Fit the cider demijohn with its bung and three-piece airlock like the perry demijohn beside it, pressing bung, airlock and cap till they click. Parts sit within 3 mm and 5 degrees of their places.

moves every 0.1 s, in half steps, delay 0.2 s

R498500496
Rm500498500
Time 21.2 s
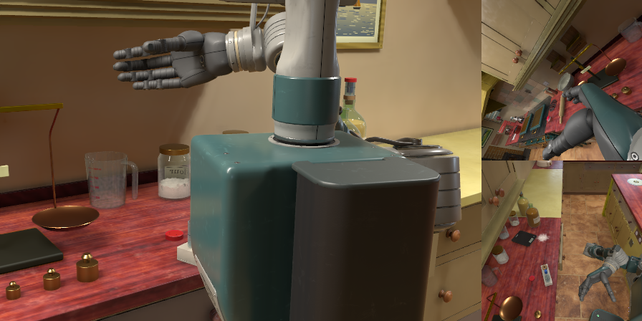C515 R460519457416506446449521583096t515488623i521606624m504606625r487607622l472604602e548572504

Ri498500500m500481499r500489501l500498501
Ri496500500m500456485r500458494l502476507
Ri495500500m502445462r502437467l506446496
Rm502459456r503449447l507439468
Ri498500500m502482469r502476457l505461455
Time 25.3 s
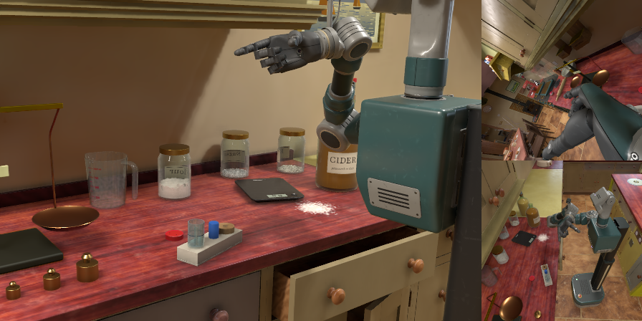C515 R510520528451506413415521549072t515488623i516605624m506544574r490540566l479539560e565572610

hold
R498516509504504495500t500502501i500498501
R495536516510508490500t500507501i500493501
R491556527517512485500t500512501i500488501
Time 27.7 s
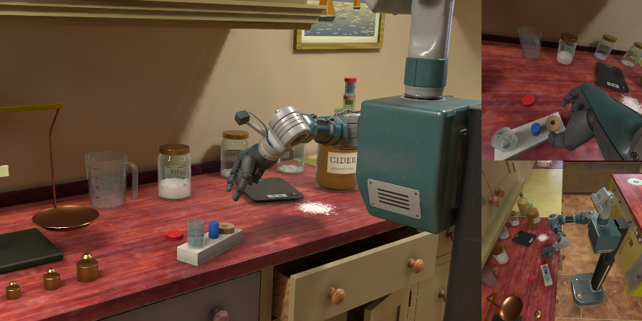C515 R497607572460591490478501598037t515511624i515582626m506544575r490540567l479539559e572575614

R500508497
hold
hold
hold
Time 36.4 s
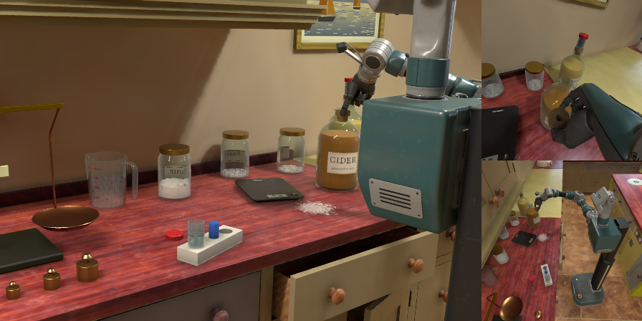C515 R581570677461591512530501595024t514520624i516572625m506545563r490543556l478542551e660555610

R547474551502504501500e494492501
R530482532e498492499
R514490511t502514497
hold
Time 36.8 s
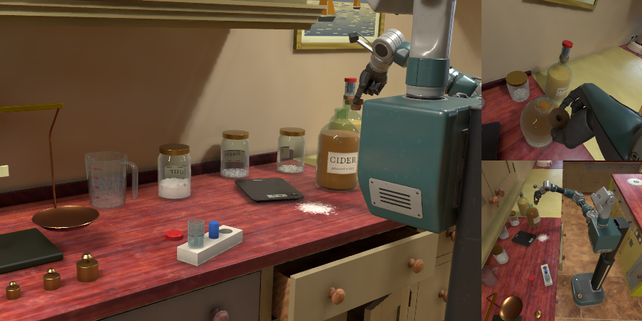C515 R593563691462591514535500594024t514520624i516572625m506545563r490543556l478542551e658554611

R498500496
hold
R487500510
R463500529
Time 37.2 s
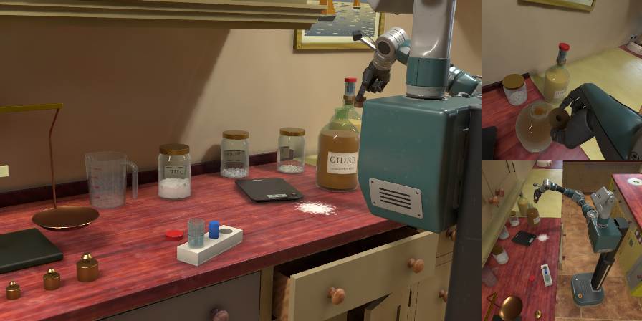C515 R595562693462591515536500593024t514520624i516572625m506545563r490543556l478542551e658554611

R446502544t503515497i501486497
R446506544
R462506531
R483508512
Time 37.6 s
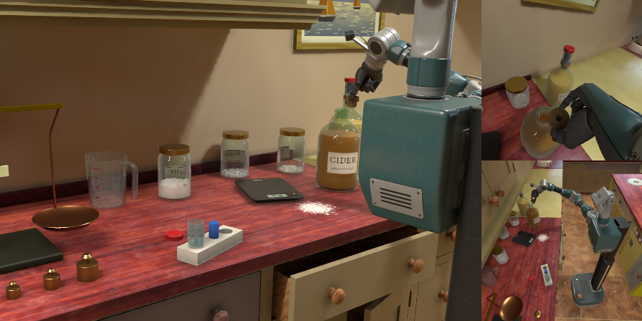C515 R589563699462591514536500593024t515520624i516572625m506545563r490543556l478542551e651554616

R497508500
hold
R500498497500500500500
R498498496
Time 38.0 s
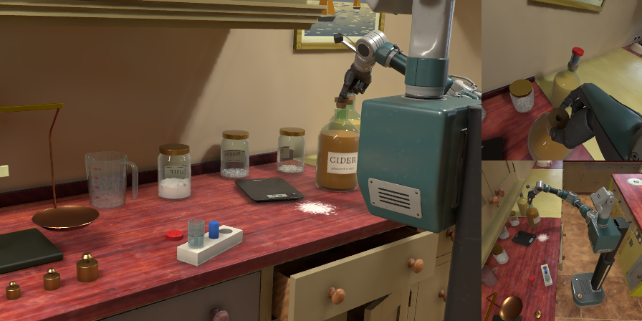C515 R584565704462591515536500593024t516520624i515572625m506545563r490543556l478542551e645554618

hold
hold
hold
R501496496
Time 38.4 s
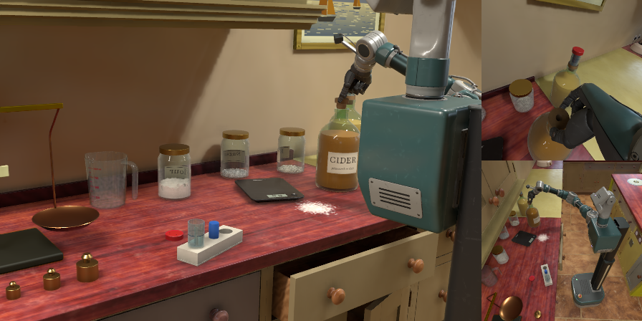C515 R584565704462591515536500593024t516520624i515572625m506545563r490543556l478542551e645554619

hold
Rt500515497
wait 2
R499500494
R499504494
R500508497
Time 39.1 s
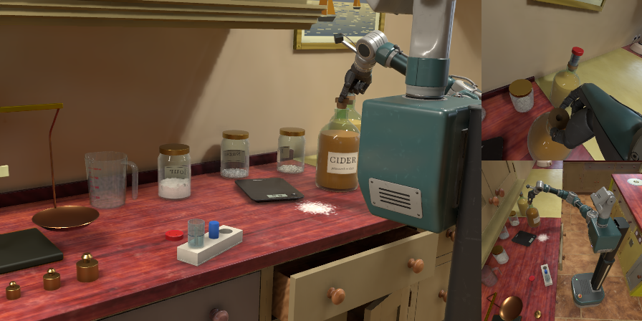C515 R584565704462591515536500593024t515520624i515572625m506545563r490543556l478542551e645554618

R500510497
R501512496
R501512496
R501510496
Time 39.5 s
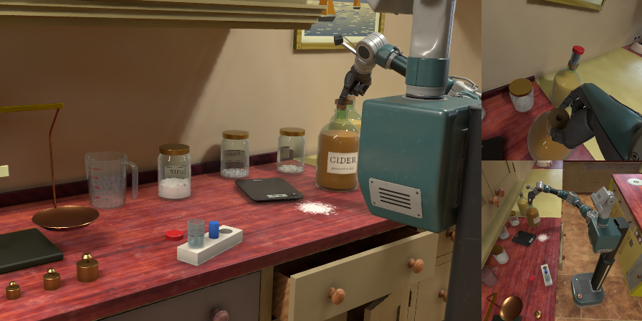C515 R583566704462591515536500593024t515520624i515572625m506545563r490543556l478542551e646555618

R500508497
R500510497
R500510497
R500512497
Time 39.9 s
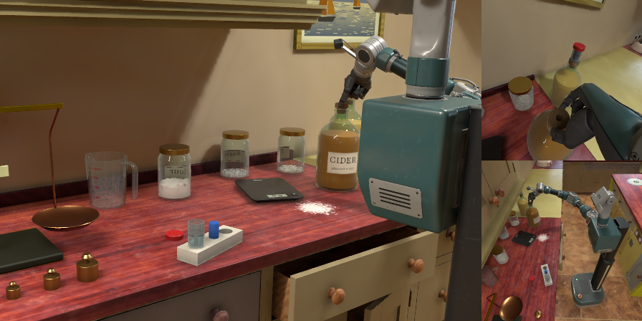C515 R584569704462591515536500593024t515520624i515572625m506545563r490543556l478542551e647555618

R500498497500500500500
R498498499
hold
hold
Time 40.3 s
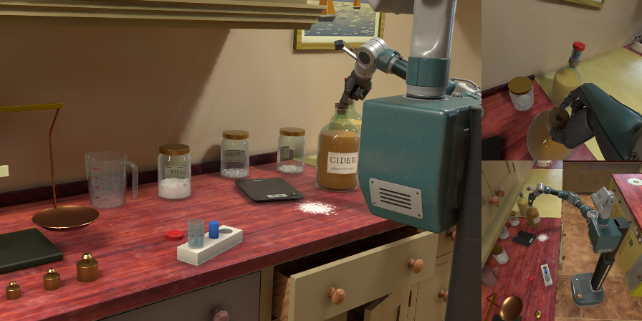C515 R584569704462591515536500593024t515520624i515572625m506545563r490543556l478542551e647556618

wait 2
R498498496t502512498i501488498
R498498496498500499500t501505499i501495499
Rt500499500i500501500
R498494496t500499500
R498482496t500498500i500502500
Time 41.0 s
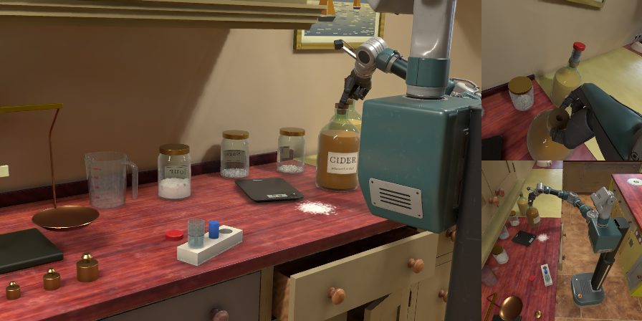C515 R584569704462591514536500593024t515519624i515572625m506545563r490543556l478542551e647556618

R499472494t500498500i500502500
R499472489t500496500i500505500m500500501
R495480481i500505500m500499505r500499502l500500503
R493490471m500498507r500498506l501498505
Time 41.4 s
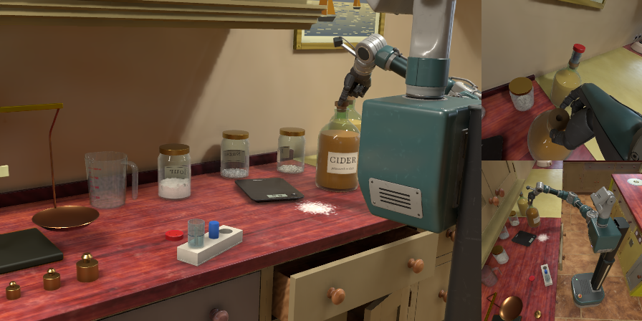C515 R583567704462591514536500593028t515517624i515575625m506545563r490543556l478542551e645555618

R492498468i500502500m500498508r500498504l501497504
R495506475m500500506r500498506l501498504
R495512483m500501504r500499505l500500503
R498518490
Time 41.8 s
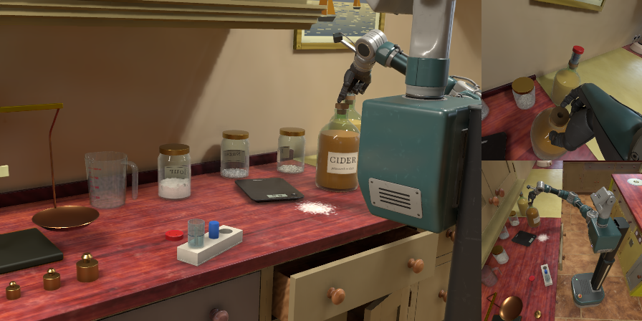C515 R582564699462591514536500593033t515514624i515580625m506543570r490541560l479540555e647555618

R499522494l500500502
R501530496500500500500m500500501r500500501
R500540497r500500501
R499544502i499499501
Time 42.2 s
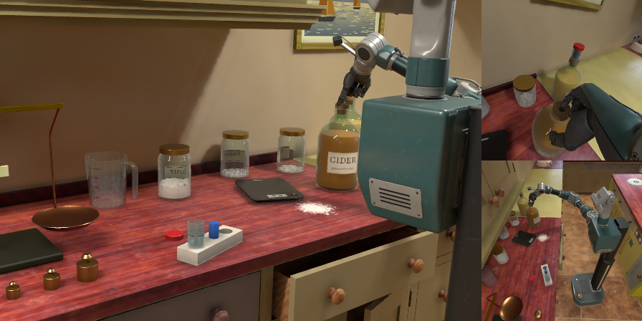C515 R582566697462591515536499593034t514514624i516580625m506544573r490540565l478540559e649555617

R497546503i498499501
R497546503i497499501
R496542505i497499501
R496526505
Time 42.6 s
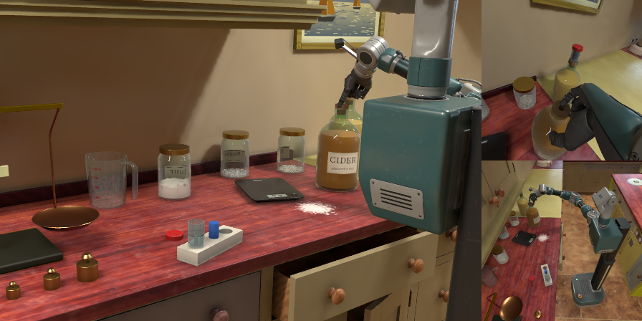C515 R582567697461590519536496593034t515513624i518581625m506544574r490540566l478539559e650556616

R495508503i496499501
R496502502
R496500499i496501500
R497500495
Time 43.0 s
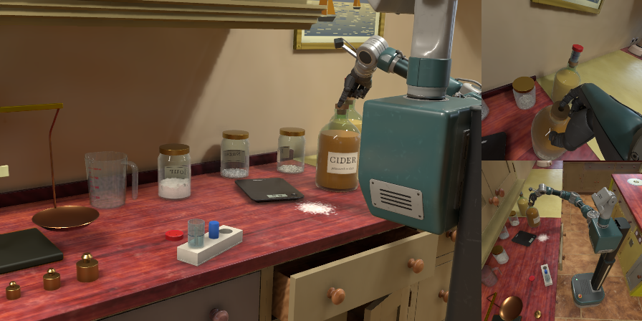C515 R582567697462591518535497593033t515513624i517579626m506544574r490540566l478539559e649556617

Ri497503500
hold
Ri499502500
R503502497i499501500
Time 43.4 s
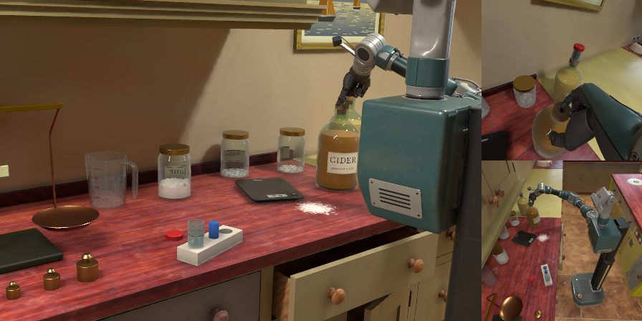C515 R581566698462591515536499593033t515513624i514579626m506544574r490540566l478539559e648556617

R503492497i500501500
R499480492
R486476476i501500500
R471484456
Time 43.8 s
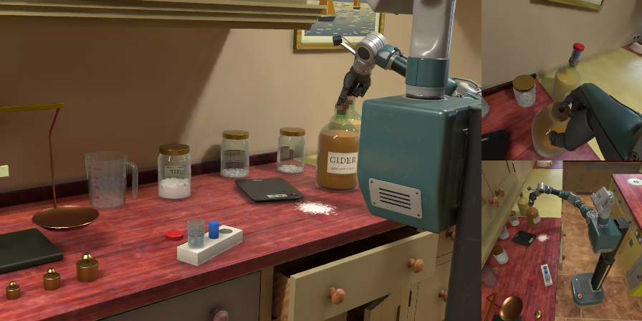C515 R582565698462591515536500593034t515513624i513581626m506544574r490540566l478539559e648556617

R456500434i501499500
R446512418e503500497
R441520411500494500500e504502498
R441520411500488500500e500502500
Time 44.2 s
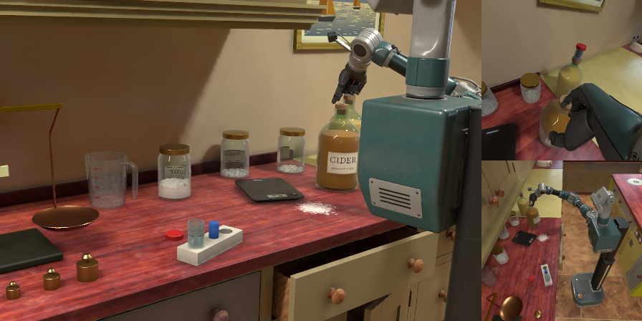C515 R575564688462591515536500593034t515513624i514580626m506544574r490540566l478539559e647555618

R440522413500486500500e496504502
R440522413500486500500
R440524413500484500500
R441524411500484500500
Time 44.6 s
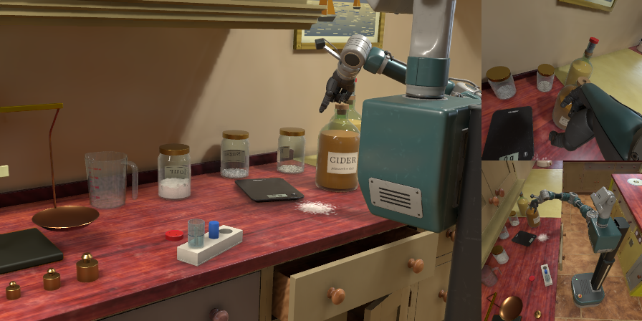C515 R562569670461591512528500596034t515513624i514580626m506544574r490540566l478539559e647556618

R441522411499484502500
R440522413499484502500
R440522413500484500500e463504514
R441524411500486500500
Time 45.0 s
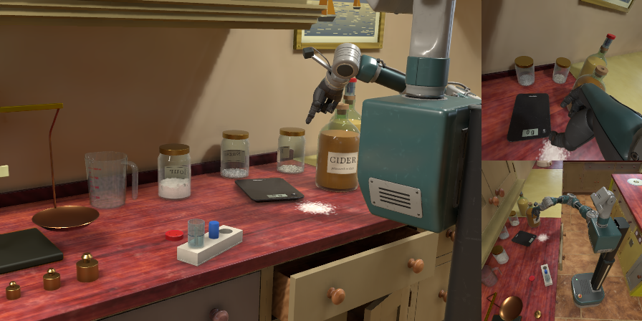C515 R547575649459591507516500599034t515513624i514580626m506544574r490540566l478539559e640558621

R441522411500486500500
R440522413500486500500
R440522413500484500500
R441522411499484502500e436508510
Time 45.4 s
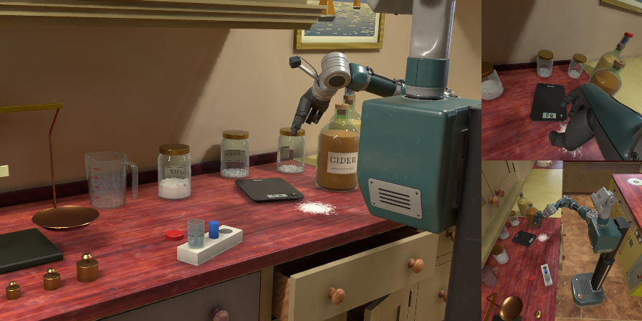C515 R536579633459591503507500600034t515513624i514580626m506544574r490540566l478539559e632559623

R439520410499484502500e425508506
R439518410500486500500e417510505
R439520410500486500500e413510499
R438520411500484500500e414512495
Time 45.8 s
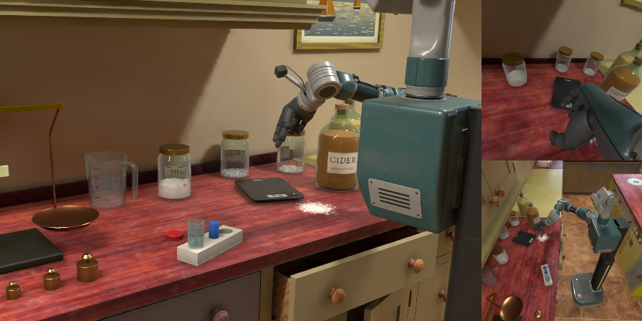C515 R523584615458591498496500600034t515513624i514580626m506544574r490540566l478539559e617561625

R439520410500484500500e417512492
R441518411499486502500e416508486
R439516410499486502500e416488483
R439516410500484500500e417486479
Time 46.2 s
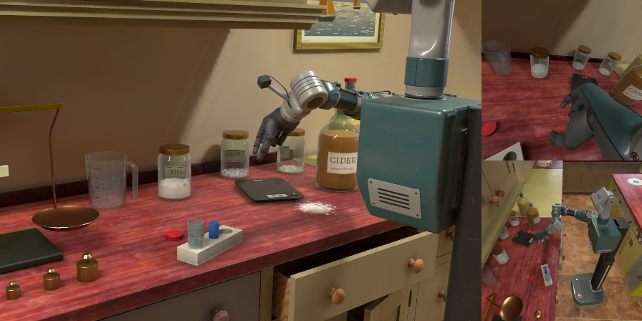C515 R510588596459591494485500599034t515513624i514580626m506544574r490540566l478539559e597563624

R439514410500484500500e413492468
R440514408500486500500e417502466
R439518410499486502500e421508461
R441520411499484502500
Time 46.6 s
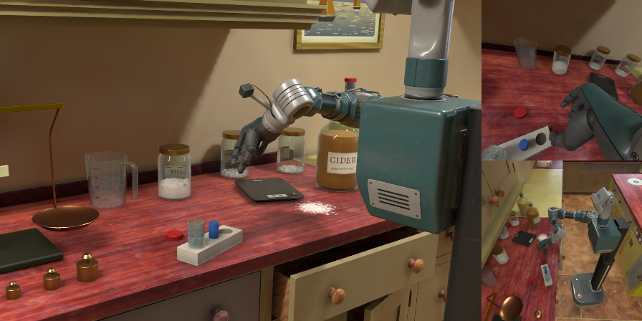C515 R497592578460591489474500597034t515513624i514580626m506544574r490540566l478539559e578561619

R441524411500484500500
R444532414500486500500
R451542424499490502500
R463552441499492502500e464522465
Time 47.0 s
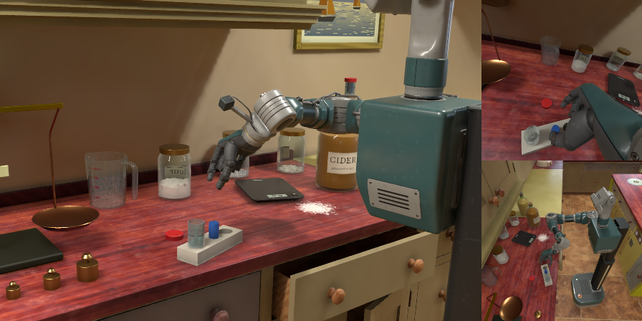C515 R485597560462591485464500593034t515513624i514580626m506544574r490540566l478539559e561563610

R480552468e484522482
R493544489502498501500
R501526498
hold
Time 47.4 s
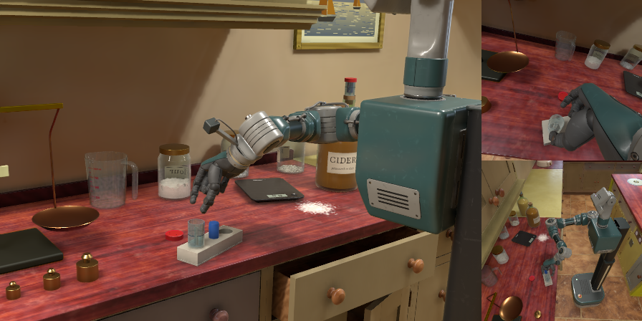C515 R478607550462591483460500591034t515513624i514580626m506544574r490540566l478539559e553568602

hold
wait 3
R500500500
hold
hold
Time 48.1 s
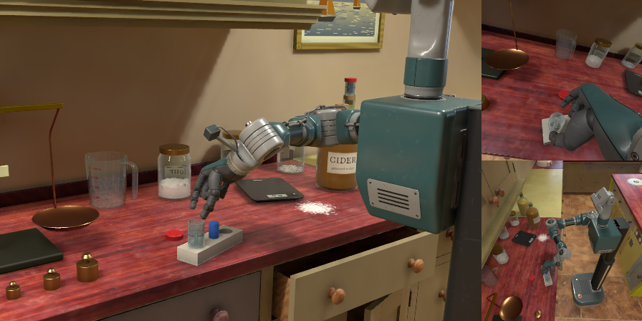C515 R478609550462591483459500591034t515513624i514580626m506544574r490540566l478539559e553570601

R501500498
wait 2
R497512500t501502500i501497499
R495526503t501507500i501492499m500500499r500500499l501500499
R495534503t500502501i500497500m499500500r499500500l501500500
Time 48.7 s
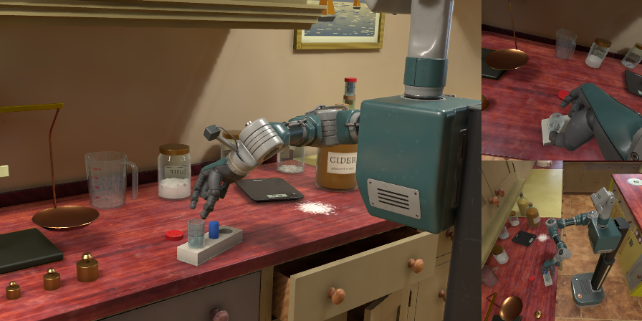C515 R478609550462591483459500591034t515513624i514580626m506544574r490540566l478539559e553570602

R497534500i500502500m500500501r500500501
R500528497m500500501r500500501l500500501
R501520496t500499500
R500510497
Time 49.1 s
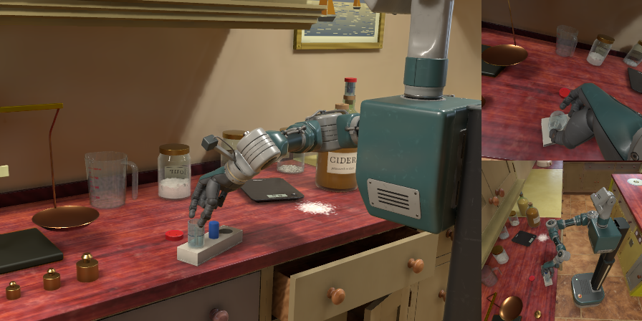C515 R477617551462591483459500591029t515516625i515577625m506544574r490540566l479539559e554575601

hold
R501500498
hold
Rt500504499i500498500
